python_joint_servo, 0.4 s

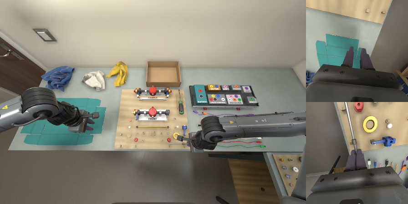R joints 87 47 -124 135 -64 -26 -98, 264 -216 67, 0 0 -100, 100 0 0, 6. L joints 103 70 -115 129 -77 -4 -123, 348 332 172, 0 0 -100, -100 1 0, 23. Torso joints 679. Base. Head 0 66. Camera 219 0 769, 41 0 -91, 0 -100 0
right.servo_j([1.524, 0.825, -2.165, 2.350, -1.112, -0.450, -1.714])
right.gripper.move(0.006)
left.servo_j([1.804, 1.218, -2.005, 2.248, -1.351, -0.066, -2.142])
left.gripper.move(0.023)
torso.move(0.679)
base.move(0.000, 0.000, 0.000)
head.move(-0.002, 1.152)

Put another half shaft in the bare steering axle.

right.servo_j([1.635, 0.835, -2.144, 2.170, -1.101, -0.247, -1.879])
right.gripper.move(0.000)
left.servo_j([1.801, 1.216, -2.014, 2.244, -1.342, -0.072, -2.145])
torso.move(0.682)
